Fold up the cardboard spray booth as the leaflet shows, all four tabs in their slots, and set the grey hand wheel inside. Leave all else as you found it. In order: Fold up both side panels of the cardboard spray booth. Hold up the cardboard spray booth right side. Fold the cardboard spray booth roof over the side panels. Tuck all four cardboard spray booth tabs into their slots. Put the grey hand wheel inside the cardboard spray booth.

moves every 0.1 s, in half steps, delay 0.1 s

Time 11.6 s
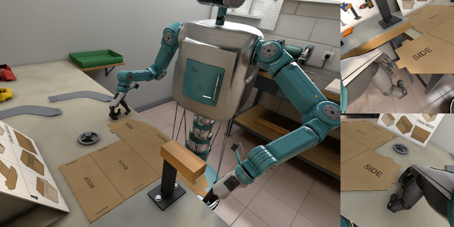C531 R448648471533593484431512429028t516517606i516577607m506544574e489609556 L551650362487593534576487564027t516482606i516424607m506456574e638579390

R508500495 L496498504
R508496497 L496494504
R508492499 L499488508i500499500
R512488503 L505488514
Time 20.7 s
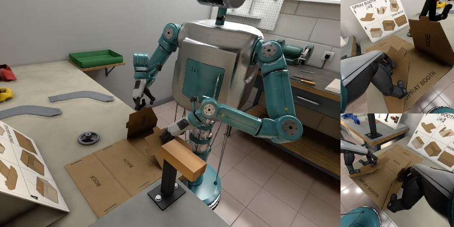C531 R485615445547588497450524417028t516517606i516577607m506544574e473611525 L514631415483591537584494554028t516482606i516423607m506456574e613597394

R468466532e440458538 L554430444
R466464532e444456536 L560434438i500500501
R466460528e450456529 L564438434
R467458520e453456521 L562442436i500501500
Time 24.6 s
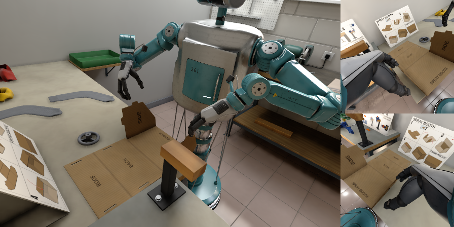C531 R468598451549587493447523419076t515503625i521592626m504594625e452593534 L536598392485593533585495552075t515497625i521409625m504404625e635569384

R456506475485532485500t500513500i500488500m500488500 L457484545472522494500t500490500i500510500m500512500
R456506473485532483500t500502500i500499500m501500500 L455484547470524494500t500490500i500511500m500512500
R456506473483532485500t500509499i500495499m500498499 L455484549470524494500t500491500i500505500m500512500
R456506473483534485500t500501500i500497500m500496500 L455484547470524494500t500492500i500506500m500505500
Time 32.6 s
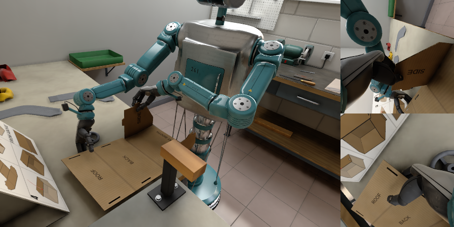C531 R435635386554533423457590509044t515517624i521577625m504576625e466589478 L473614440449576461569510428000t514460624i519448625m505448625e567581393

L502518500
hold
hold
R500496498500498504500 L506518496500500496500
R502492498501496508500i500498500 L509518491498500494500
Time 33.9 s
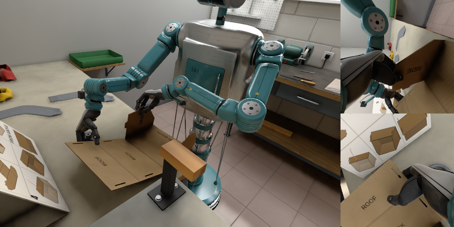C531 R438626388548554431428569505044t515517624i520576625m504576625e466595485 L478615436446575462569513428000t514460624i520448625m504449625e574582390

R522446525488478531500i501498500
R524442531484476527500
R526438534482476525500
R528436536482476527500
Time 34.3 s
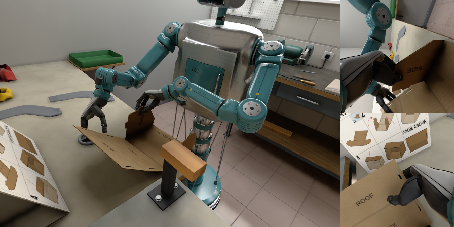C531 R443614394545559433414550486044t515517624i521576625m504576625e463598495 L478615436446575462568514428000t514460624i520448625m504449625e575582390

R533436542482474527500
R535438548482474525500
R540442554482476525500
R544448559482476527500
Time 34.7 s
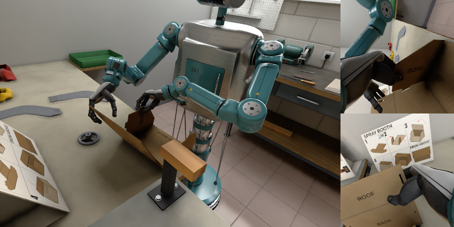C531 R450601404545559433411529466044t515517624i521576625m504576625e461601507 L478615436446575462568514428000t514460624i520448625m504449625e575582390

R546458561484476527500
R544468561484476527500
R540480554482476525500i501500500
R533490546482474525500i501500501e497490578
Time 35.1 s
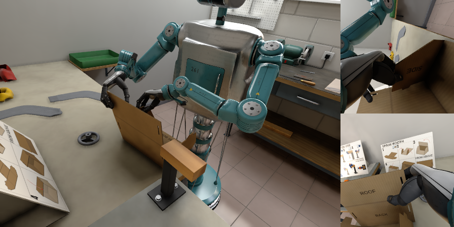C531 R459593415545559433413510451044t515517624i521575625m504576625e460602522 L478615436446575462568514428000t514460624i520448625m504449625e575582390

R524498536482476525500e495486574
R518504531482476527500e496482566
R516510527484476527500i500499500
R514512525484476527500
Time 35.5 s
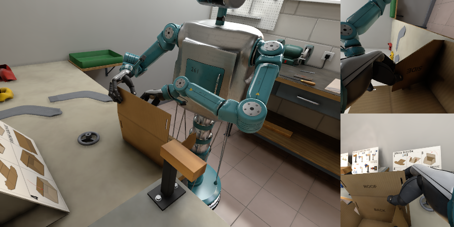C531 R465593424545559433425484436045t515517624i522577626m504577625e459600537 L478615436446575462568514428000t514460624i520448625m504449625e575582390

R512514523482476525500
R509518521482476525500i500497499
R509520519482476527500
R509522517484476527500i499495498m500496499
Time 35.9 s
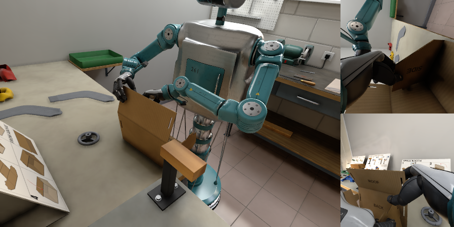C531 R467595428545559433442462428048t515517624i522580626m504579626e457594548 L478615436446575462568514428000t514460624i520448625m504449625e575582390

R505522514484476525500i499494499
R503520510484478525500i499493499
R499520508484478525500m500496500
R496520506484478527500i500493500e448418477
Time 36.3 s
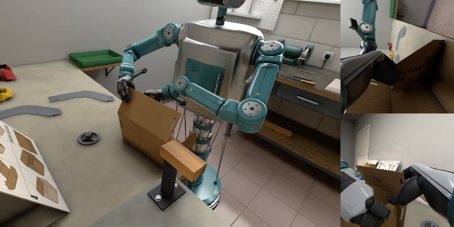C531 R469598431545558432464443426046t515517624i521579625m504577625e450581552 L478615436446575462568513428000t514460624i520448625m504449625e575582390

R492520507484478527500i500493500m500497500e460436475
R494520506486476527500i500492500e474460476
R494520504486476527500e484480475
R494522502486476527500i500492499m500499500
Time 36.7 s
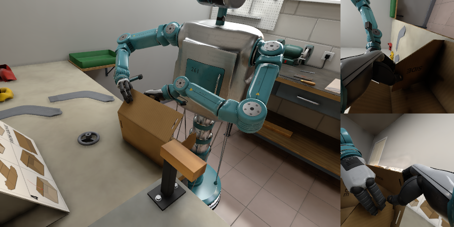C531 R468600432545558432488429431045t515517624i521578626m504575625e442568548 L478615436446575462568514428000t514460624i520448625m504449625e575582390

R494522502486476527500m500501500
R494520500486476527500i500491499m500502500
R494518498484476527500
R494518498486478525500
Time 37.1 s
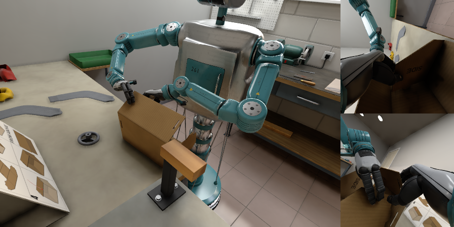C531 R467603432546558433513421440045t515517624i521577626m504575625e440567543 L478615436446575462568513428000t514460624i520448625m504449625e575582390

R494518498489482521500
R494514498491488517500
R496512498497494510500
R494508498i499492498
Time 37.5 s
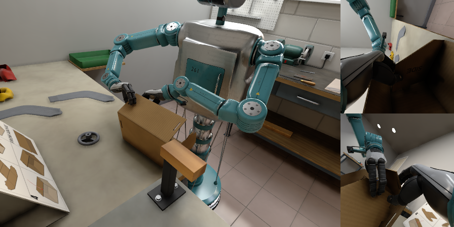C531 R467605432546558433530418450044t515517624i521576626m504576625e439568539 L478615436446575462568513428000t514460624i520448625m504449625e575582390

R494506498502500502500
hold
Ri500495499
R494508494 L498516502498500494500t502486495i500510496m500505498
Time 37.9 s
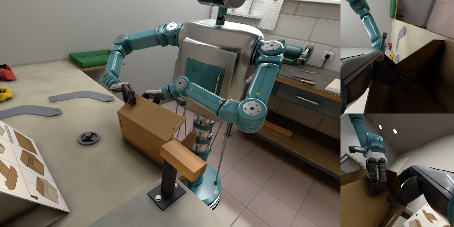C531 R467605433546558433531419451043t515517624i521574625m504576625e439568539 L478615436446575462568513428000t514460624i520448625m504449625e575582390

R489508491500500500500i500496500 L492512507495500490500t500499500i500501500m500501500
R483508485500500498500 L483508515491500485500t500501500i500499500m500499500
R477508479498500498500i500495500 L475500522485500479500t501501500i499498500m500498500
R478508477498500498500 L473488524483500479500t501501500i500498500m500497500
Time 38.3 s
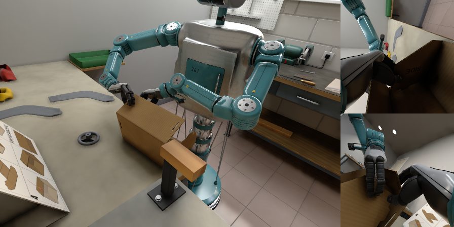C531 R466605431547557433530418452044t515517624i521576625m504576625e439569537 L476615438451577458569505428001t514463624i521446626m504448625e571580391

R483508481500500498500 L479482521485500483500t501501500i500497500m500497500
R489506487 L495474522489500491500t500508500i500491500m500490500
R493506492 L512462527496500496500t500513500i500487500m500488500
L530452528502500498500t500513500i500487500m500487500
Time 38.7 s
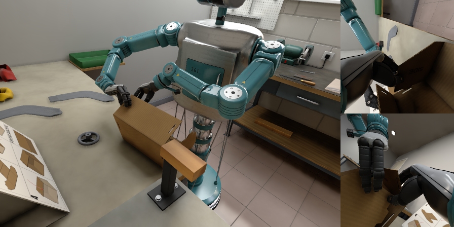C531 R463605428549555432529417453045t515517624i521577625m504576625e439570534 L473612441459577451569491428008t515465624i520442626m504443625e559573396

R496506496500502500500 L548448525504498498500m500491500
L565462508510496495500t501503500i501496500
Ri501494499 L579482485516494493500e550498461
L590500462520492493500e577506449
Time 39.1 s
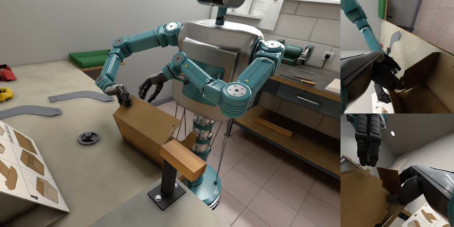C531 R463605428549555432529416454044t515517624i521576625m504576625e439571533 L484602446462580454570493429033t515477624i521429626m504430625e559571393

L595510450521490491500
L599518447521492491500
L599520445522494495500
Ri499495499 L599524443522496499500
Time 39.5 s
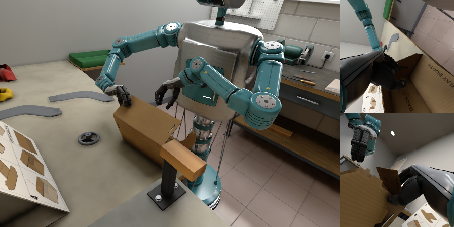C531 R463605428548555432529416454044t515517624i522576625m504576625e439571534 L505604436468588465574499432033t515477624i521429626m504429625e579573383

Ri499495500 L598526441520498503500
L596528442518500505500
L596530442516502507500
L592532442517504509500
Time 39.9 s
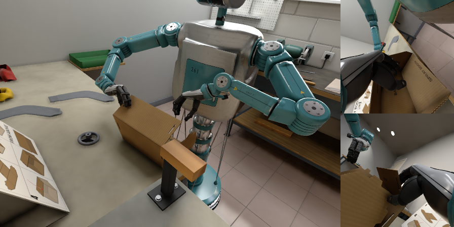C531 R463605428548555432529416454044t515517624i521576626m504576625e439571534 L525610425466591477574511434033t515477624i521429626m504429625e613572379

L587530444517504509500
L567526450514502507500
L539522459508500505500
L516516473504500502500
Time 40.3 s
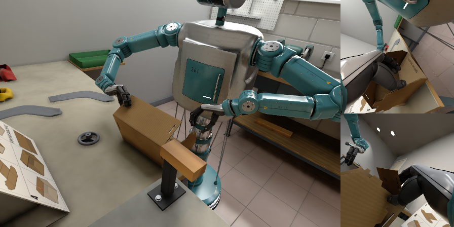C531 R463605428548555432529416454044t515517624i521576626m504576625e439571534 L541615415460591488572523434033t515477624i521429626m504429625e642562385

Ri499495499 L503510484502500500500
L497506492
hold
Ri500495499
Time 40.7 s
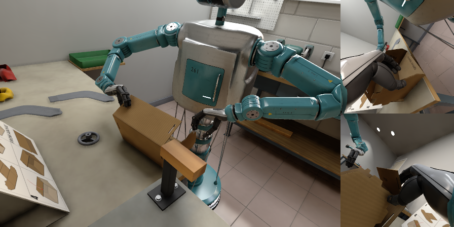C531 R463605428548555432529416454044t515517624i520576625m504576625e439571534 L542617412460591489572524434033t515477624i521429626m504429625e645560386

hold
Ri501495499
R498506498 L498500498t500496500i500504500m500502500
L494504494t500494500i500506500m500505500
R498506498502500502500 L489510489t500494500i500506500
R498504500504500502500 L481516483500500502500t500495500i500506500m500505500
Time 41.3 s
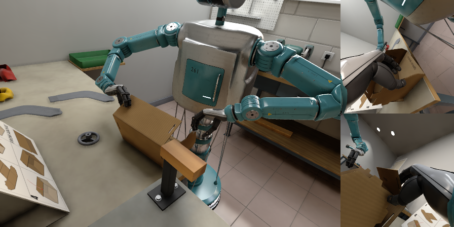C531 R463605428548555432529416454044t515517624i521576625m504576625e439571534 L541618411460591489572524434027t515474624i521432626m504431625e644560386

L475518480502500502500t500496500i500506500m500505500e475506488
R498504500502502502500i500495500 L474520478t500496500i500506500m500505500
R498504498 L477518479t500496500i500507500m500505500
L485514487t500495500i500507500m500505500
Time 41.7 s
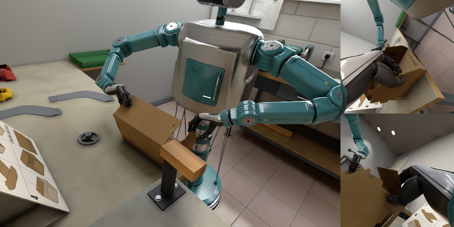C531 R463605428548556432530417453044t515517624i521576625m504576625e439570534 L537621407459591490571525435015t516469624i521440626m504438625e640562384

L489508491t500495500i500507499m500505500
Lt500495500i500506499m500505500
R498504498 Lt499495500m500505500
Lt499500500i499500500m500505500
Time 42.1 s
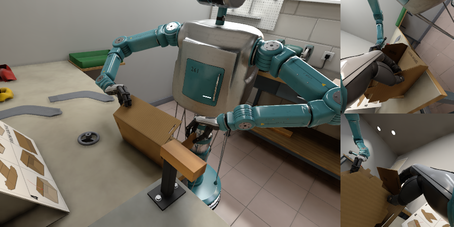C531 R463605428548556432530417453044t515517624i521576625m504576625e439570534 L534623405459591490571525435003t516464625i522447626m504444625e637563383

Lt500493498i499505498m501501499
Lt502482493i499512495m501503497
Lt503472487i498518491m501506495
L498500502498500498500t503472486i498520490m500508496
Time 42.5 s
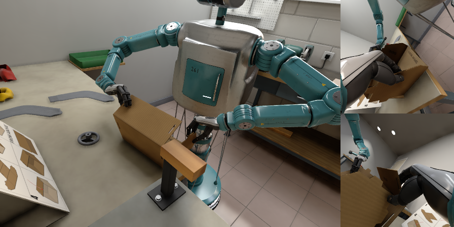C531 R463605428548556432530417453044t515517624i521576625m504576625e439570534 L534623405459591490571525435000t515462625i521448626m504447625e637563383

Ri499496499 L494500504496500494500
L491498509491500491500t503473487i497520490
L485498513487500487500i498521490
L483502513487500485500
